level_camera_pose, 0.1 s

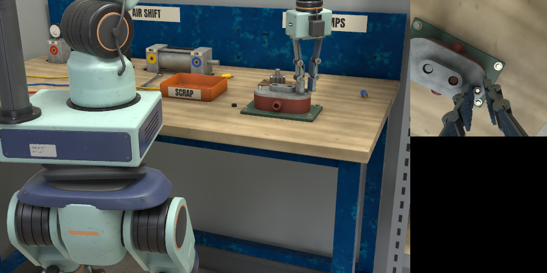R 244 405 1395, 0 100 1, 95 -1 32, 19. Camera 487, -1 36 93, 100 2 0
R561601599500600501595499532019

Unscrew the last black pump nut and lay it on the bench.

R561602599500600501598500483019
